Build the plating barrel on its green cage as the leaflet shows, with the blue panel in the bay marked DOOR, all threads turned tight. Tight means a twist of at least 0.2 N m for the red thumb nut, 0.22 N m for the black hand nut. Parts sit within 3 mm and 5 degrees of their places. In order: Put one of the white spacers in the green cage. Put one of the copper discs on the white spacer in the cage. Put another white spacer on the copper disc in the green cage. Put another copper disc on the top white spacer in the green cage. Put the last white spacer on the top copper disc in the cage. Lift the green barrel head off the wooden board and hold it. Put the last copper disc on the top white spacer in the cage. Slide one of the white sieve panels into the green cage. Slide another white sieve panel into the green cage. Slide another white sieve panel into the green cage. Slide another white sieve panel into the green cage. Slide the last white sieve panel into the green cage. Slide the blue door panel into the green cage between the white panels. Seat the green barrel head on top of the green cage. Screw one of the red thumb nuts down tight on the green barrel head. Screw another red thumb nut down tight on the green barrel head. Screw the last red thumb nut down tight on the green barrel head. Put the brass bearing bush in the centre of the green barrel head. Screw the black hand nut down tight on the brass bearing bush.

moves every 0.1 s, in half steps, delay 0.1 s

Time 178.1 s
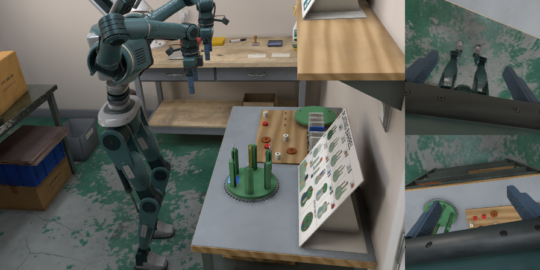C530 R480648609501600501510499599110e424575561 L497640674501600500489500401110e480587748

hold
R500506500 L500506500
R500520500e500518500 L500520500e500518500
R500536500e500536500 L500536500e500536500
R500542500e500542500 L500542500e500542500
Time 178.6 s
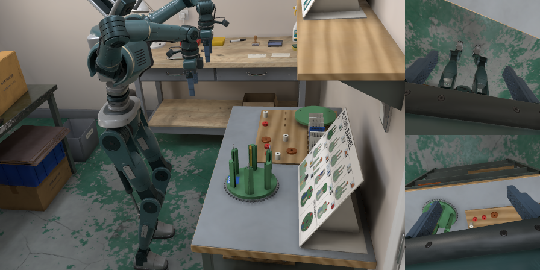C530 R480651609501600501510499599110e425576561 L497643674501600500489500401110e480589748

R500536500e500540500 L500538500e500538500
R500526500e498532501 L500526500e500530500
R500512500 L500510500
hold
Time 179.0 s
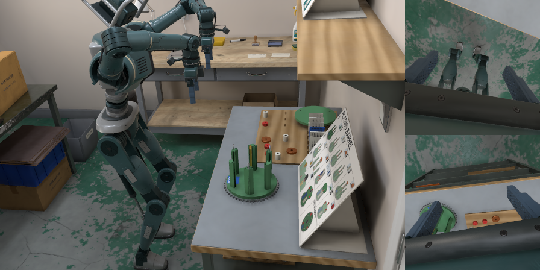C530 R480658609501600501510499599110e424585561 L497650674500600500489500401110e480597748

hold
hold
hold
B501500499
B504498493
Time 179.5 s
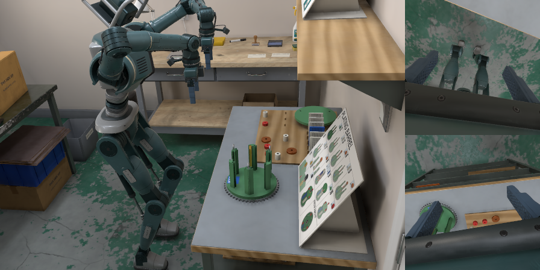C530 R480658609501600501510499599110e424585561 L497650674501600500489500401110e480598748

B509495483
B516491472
B522487462
B528483452
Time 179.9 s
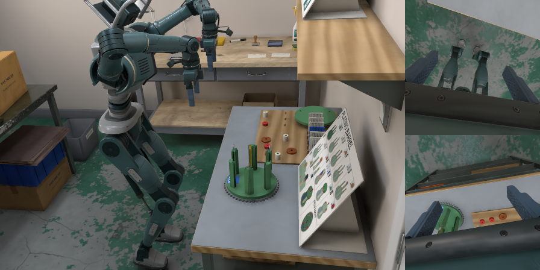C530 R480658600501600500516500599110e422585558 L502650665501600499483500402110e487598741

B532480444
B535478436
B538476430
B541474426
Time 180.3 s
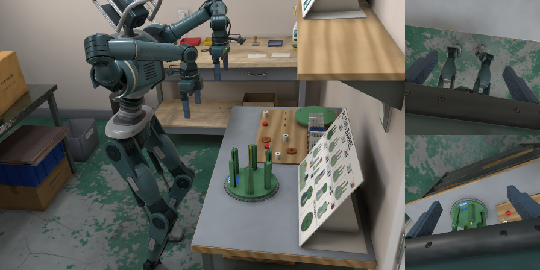C530 R478658575501600500534499594110e414585544 L511650634500600499465500406110e509598714

B542473424
B543473422
B542474424
B541474426
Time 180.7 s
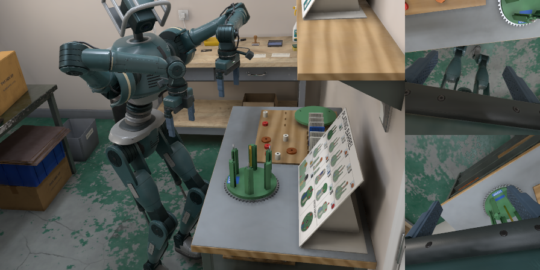C530 R468658543501600500555499583110e399585528 L514650593500600500444500417110e531598671

B538476431
B535478436
B532480442
B527484452
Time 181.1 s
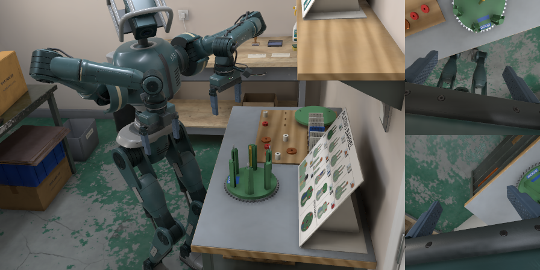C530 R454658517501600500571499570110e382585517 L509650556500600500428500431110e542598628

B522487461
B516491471
B510494482
B504498493
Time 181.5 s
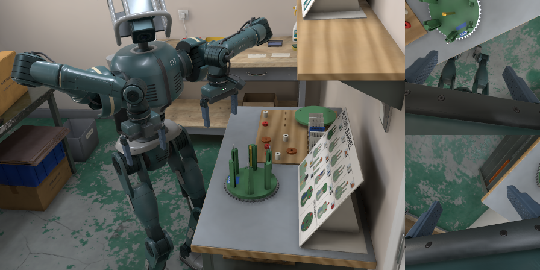C530 R443658504501600500579499562110e371585512 L503650537500600500421500439110e544598601

hold
hold
R484518503 L513512529500500500460
R465538500 L524526557500500500460
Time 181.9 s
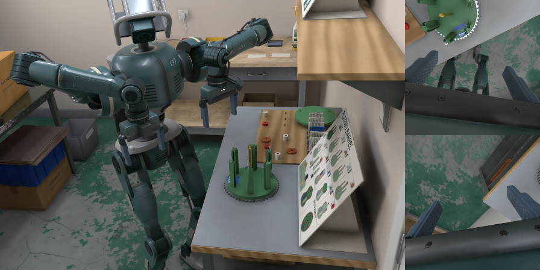C530 R443659505501600500579500562110e371585512 L503650539500600499420500439109e544598601

R458544503 L535532576500500500460
R457546505 L539534588500500500460
R456548504 L539538592500500500460e539520588
R457548501 L538538588502500499465
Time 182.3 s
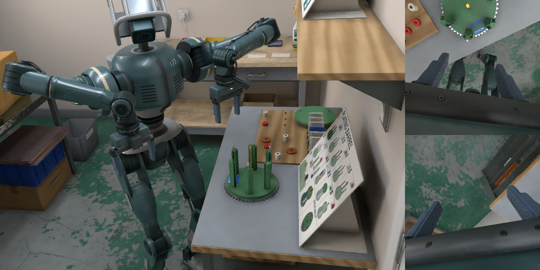C530 R434669505501600500579499561110e363591512 L511658556500600499420499439073e553602615

R455548502 L538538590
R456546504 L538538590
R458544505 L538538590501498502500
R464538502 L538538590
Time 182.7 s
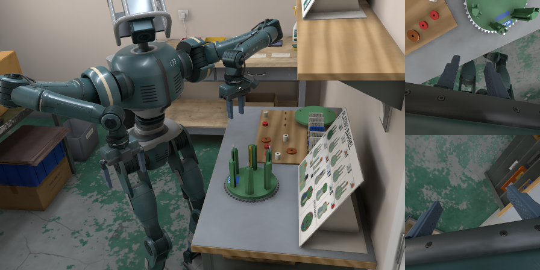C530 R423681506501600500579499561110e352602513 L521667578500600499421499439042e561611642

R478522500 L541538591
L541536591
L540538589
L538538590
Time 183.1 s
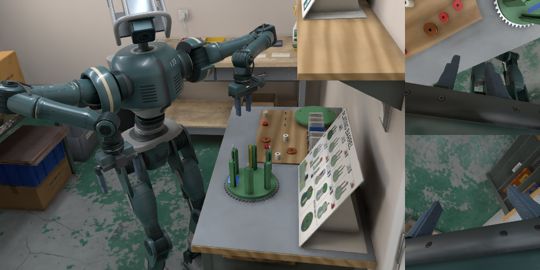C530 R420683506501600500579499561110e349605513 L528675596500600499421499439042e559620662

L538538590
L539536588
L540538589e416556599
L541538591e405556593
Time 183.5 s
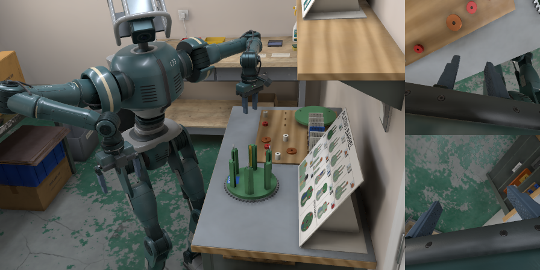C530 R420683506501600500579499561110e349605513 L537683616500600499421499439042e546633688

L541538591e400546577
L539538592e399536565
L541538591e403528552
L540538589e415518536
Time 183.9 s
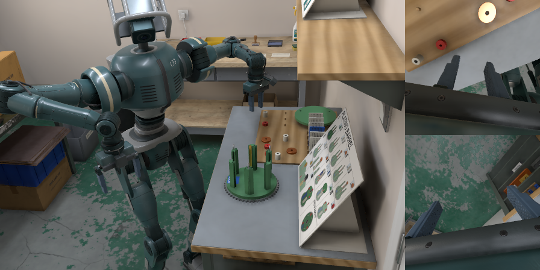C530 R420683506501600500579499561110e349605513 L545692636500600499421499439042e524643706

L543538590e424508530
L543538590e435506521
L540538589e447504514
L539538588e457500512
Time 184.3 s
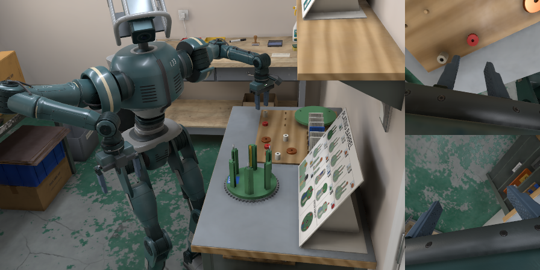C530 R420683506501600500579499561110e349605513 L554701656499600499421499439042e507646713

L535532576e472502505
L528524560
L516512532
L505504511
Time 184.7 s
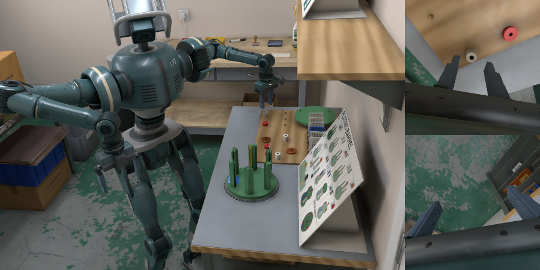C530 R421683506501600500579499561110e349604513 L561707672500600500421499439042e500647715

hold
hold
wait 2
L501500497
R499500498 L500500496
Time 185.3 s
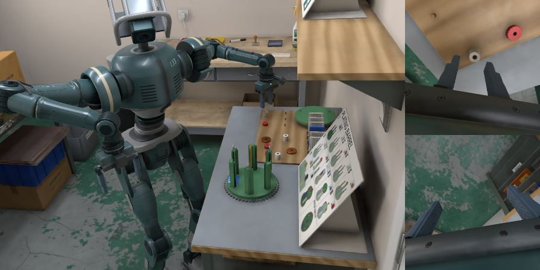C530 R420683506501600500579499561110e349604513 L561707672500600500421500439042e500646715

hold
hold
hold
L496524502
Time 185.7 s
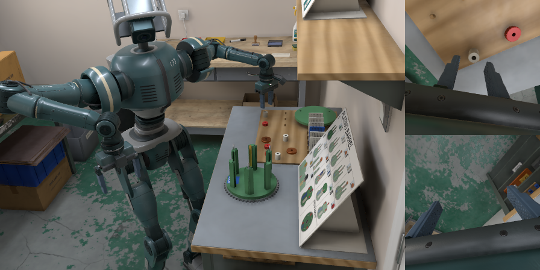C530 R420683506501600500579499561110e349605513 L561707671500600500421500439042e500646715

L492548501
L494554501
L498546501e511490500
L500524500e508482503
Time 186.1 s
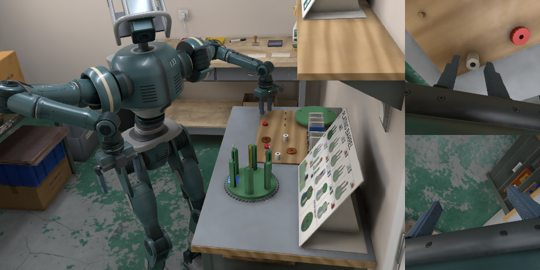C530 R420683506501600500579499561110e349605513 L560717671500600500421500439042e500647714

L498508501
hold
L500500500500500500460
L500498500500500500460
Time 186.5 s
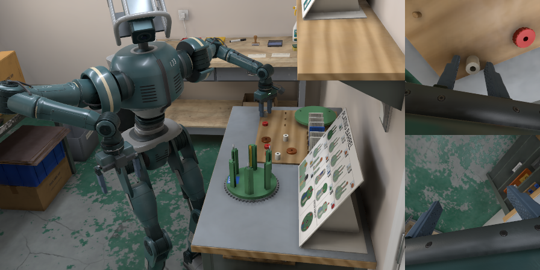C530 R420683506501600500579499561110e349605513 L560719672500600500421500439042e501645715

L500498500500500500462
hold
hold
hold
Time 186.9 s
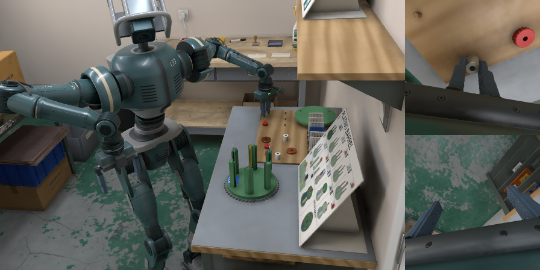C530 R420683506501600500579499561110e349605513 L560718672500600500421500439021e501645715

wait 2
L498472490
L494446476
L487446449e516494497
L482458421e535502491
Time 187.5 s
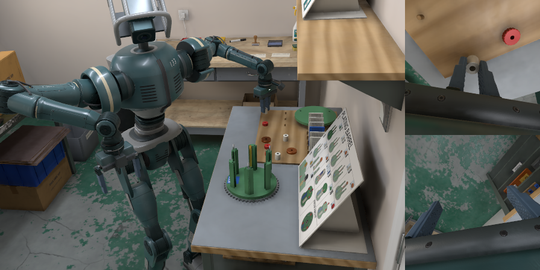C530 R420683506501600500579499561110e349605513 L559711668500600500421500438021e501643715

L478466407e556502483
L475468402e567500478
L475468402e576498470
L475468402e584492462
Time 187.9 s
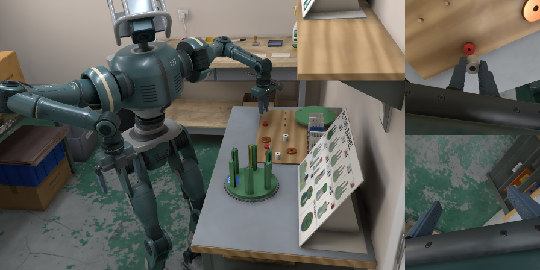C530 R420683506501600500579499561110e349605513 L554702644500600500421500439021e517643710

L475468402e591484453
L477468401e594480440
L477468401
L476470404
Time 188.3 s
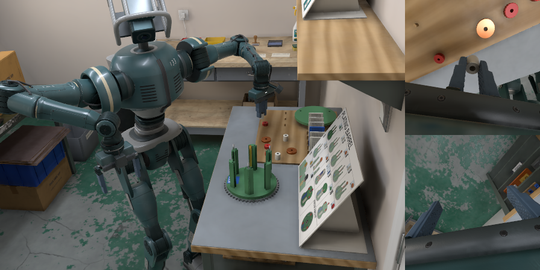C530 R420683506501600500579499561110e349604513 L549695622500600500421500439021e538638697

L475470402
L475468402
L477468401
L478468403
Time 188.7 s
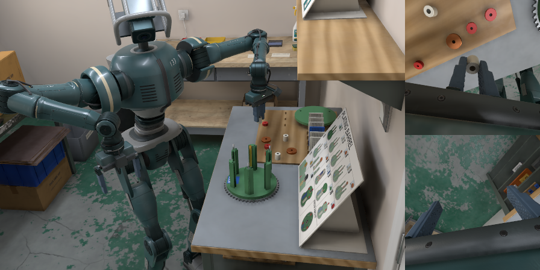C530 R420683506501600500579499561110e349604513 L544689603500600500421500439021e552630680

L475468402
L475468400
L477468399e515458387
L477468401e504458392
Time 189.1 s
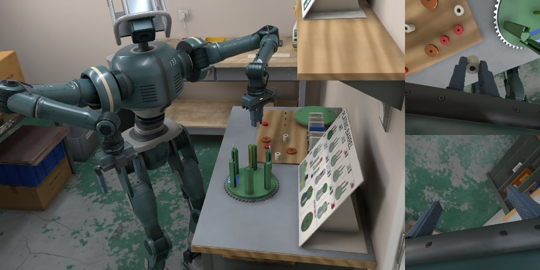C530 R420683506501600500579499561110e349604513 L538682581500600500421500439021e561620655

L477468401
L475468402
L475470402
L476468404
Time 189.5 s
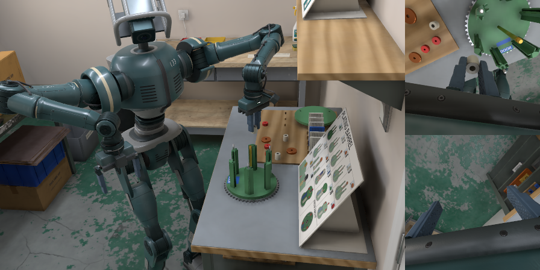C530 R420683506501600500579499561110e349605513 L533674559500600500421500439021e561612632

L480472417
L485478435e476484439
L492488462
hold
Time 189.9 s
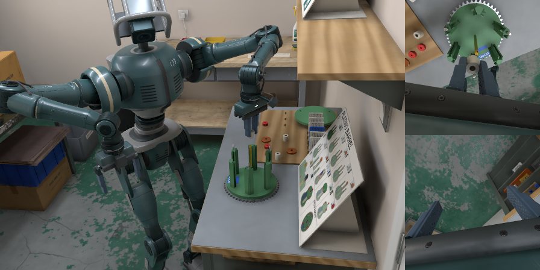C530 R420683506501600500579499561110e349604513 L529669543500600500421500439021e555609614

hold
hold
hold
hold
hold
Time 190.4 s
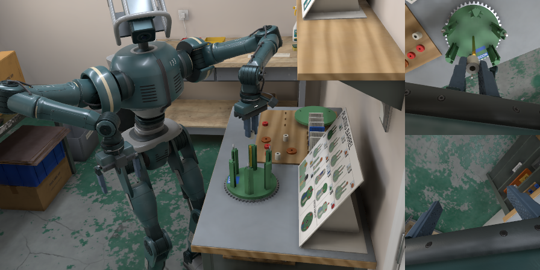C530 R420683506501600500579499561110e349604513 L529669542500600499421499439021e555608613

L498500501
hold
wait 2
L498522501
L496542500499500498500
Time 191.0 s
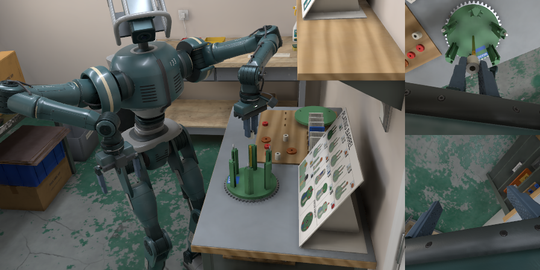C530 R420683506501600500579499561110e349604513 L529669542500600499421499439021e555609613

L496540500
L497526499
L498520501
L500516500
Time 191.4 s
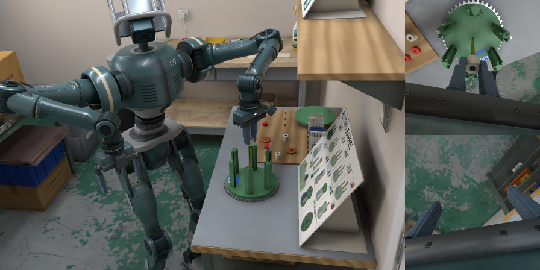C530 R420683506501600500579499561110e349604513 L528677542501600499421500439021e555612612

L500510500
hold
hold
hold
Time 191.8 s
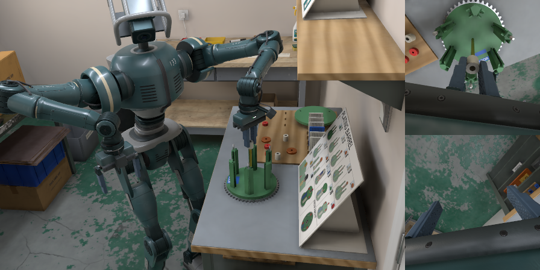C530 R420683506501600500579499561110e349604513 L528679542501600499421500439021e556613611

L500526500
L500554500
L500568500e502528490
L500570500e500524489
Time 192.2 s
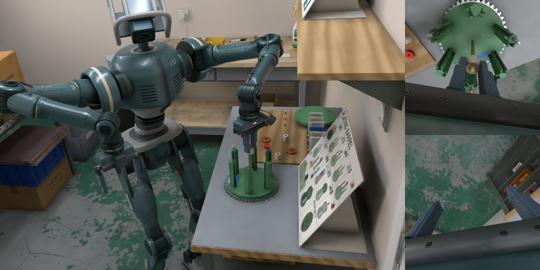C530 R420683506501600500579499561110e349604513 L528686542501600499421500439021e556616611

L500566500
L500556500
L500534500
hold
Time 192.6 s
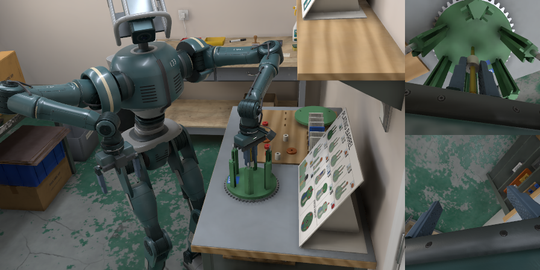C530 R420683506501600500579499561110e349605513 L528700542501600499421500439021e556622608

hold
hold
hold
L500500500500500500511
hold
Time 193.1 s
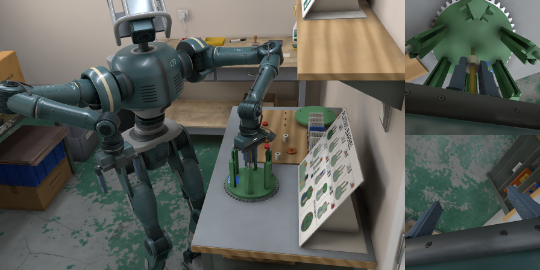C530 R420683506501600500579499561110e349605513 L528700542501600499421500439022e556622608

hold
hold
L500494500
L500468500
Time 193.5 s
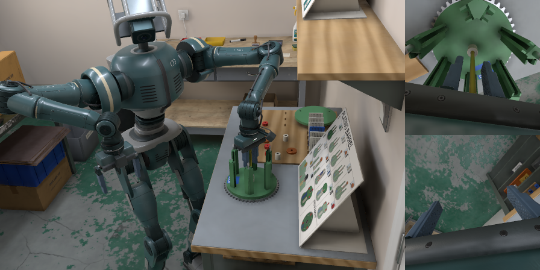C530 R420683506501600500579499561110e349605513 L528700542501600499421500439032e556622608

L500440500
L501418502
L502414510500500500531e500456522
L503446542500498500500e510468544
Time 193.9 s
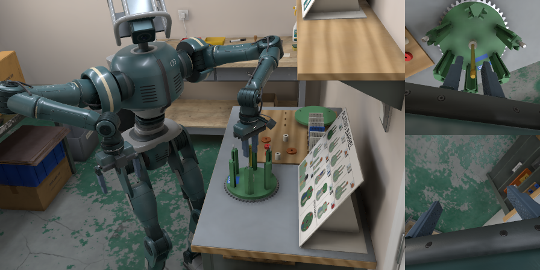C530 R420683506501600500579499561110e349605513 L528686542501600499421500439032e556617610

L506488576500496500500e520490568
L509516592500494500500e524506581
L508526596500494500500e522514586
L508530596503494501500e517520586
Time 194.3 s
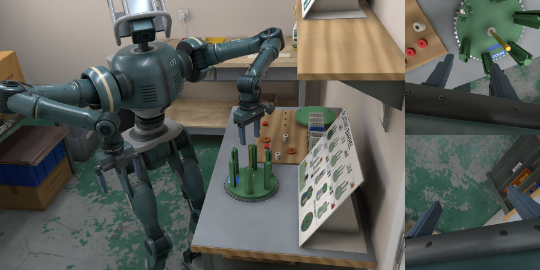C530 R420683506501600500579499561110e349605513 L529684559501600498423500436063e560614624

L510530594e511520587
L512532595501496502500e504524596
L518532592500494500500
L526534591502494499500
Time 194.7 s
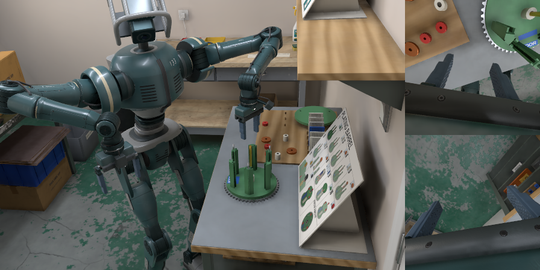C530 R420683506501600500579499561110e349604513 L532691580500600498426499433063e562618644

L534534585502496499500
L542536582500496500500
L548536577500494500500
L553536573502494499500
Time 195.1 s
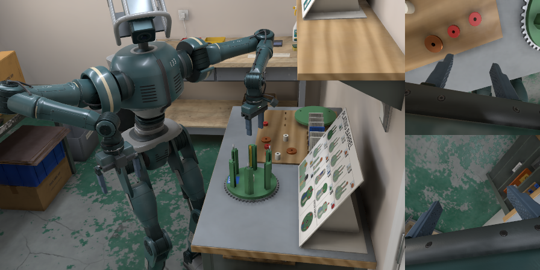C530 R420683506501600500579499561110e349605513 L540698599501600498428499430063e558627669

L555538572502496499500
L546532563502496499500
L536526550
L520514526500498500500
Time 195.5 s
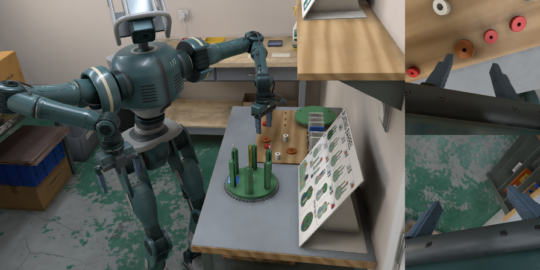C530 R420683506501600500579499561110e349605513 L551706614501600499431500428063e548633686

L508504508
hold
hold
hold
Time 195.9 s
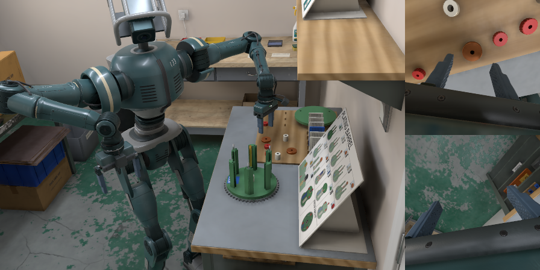C530 R420683506501600500579499561110e349605513 L553707616500600499431500428063e546634689

hold
L500520500
L500542500
L503548501
L503542501
